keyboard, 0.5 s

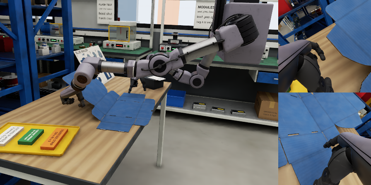R 2 457 1477, 0 100 0, -92 0 -40, 71, tips 16 -12 123, 26 104 125, 5 44 74, -11 40 67, -27 38 59. L -294 417 1054, 7 97 22, 90 3 -43, 28, tips 16 -16 108, 24 -76 109, 5 -43 75, -11 -40 66, -27 -38 59. Base. Camera 498, 1 30 95, 100 -4 0

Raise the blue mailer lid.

L> a1 w1
